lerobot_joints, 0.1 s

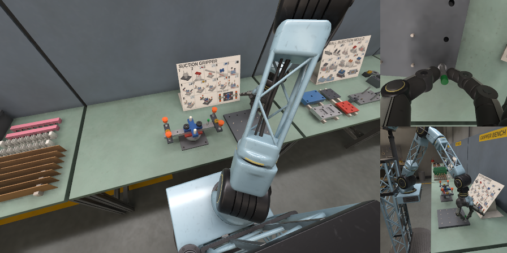R joints 32 30 -15 113 19 36 -63, 520 -412 54, 9 0 -100, 99 6 9, 9, tips 0 -18 176, 30 124 157, 0 15 178, -30 125 157. Torso joints 463. Base. Head -17 54. Camera 10 182 755, 56 -17 -81, -29 -96 0
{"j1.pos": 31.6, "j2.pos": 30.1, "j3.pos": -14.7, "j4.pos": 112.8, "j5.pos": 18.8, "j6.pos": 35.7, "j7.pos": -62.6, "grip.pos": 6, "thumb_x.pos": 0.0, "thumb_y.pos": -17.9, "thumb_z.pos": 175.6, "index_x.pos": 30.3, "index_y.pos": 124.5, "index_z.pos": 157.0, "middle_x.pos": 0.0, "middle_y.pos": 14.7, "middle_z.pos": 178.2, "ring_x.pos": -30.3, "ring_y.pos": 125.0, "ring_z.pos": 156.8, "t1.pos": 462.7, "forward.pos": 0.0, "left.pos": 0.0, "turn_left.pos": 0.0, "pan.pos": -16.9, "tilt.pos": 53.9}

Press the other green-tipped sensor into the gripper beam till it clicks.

{"j1.pos": 31.1, "j2.pos": 28.8, "j3.pos": -15.2, "j4.pos": 112.6, "j5.pos": 18.2, "j6.pos": 37.1, "j7.pos": -61.8, "grip.pos": 0, "thumb_x.pos": 0.0, "thumb_y.pos": -1.9, "thumb_z.pos": 168.6, "index_x.pos": 30.3, "index_y.pos": 117.5, "index_z.pos": 163.0, "middle_x.pos": 0.0, "middle_y.pos": -10.3, "middle_z.pos": 166.2, "ring_x.pos": -30.3, "ring_y.pos": 120.0, "ring_z.pos": 161.8, "t1.pos": 462.9, "forward.pos": -0.1, "left.pos": 0.1, "turn_left.pos": 0.0, "pan.pos": -16.9, "tilt.pos": 53.9}
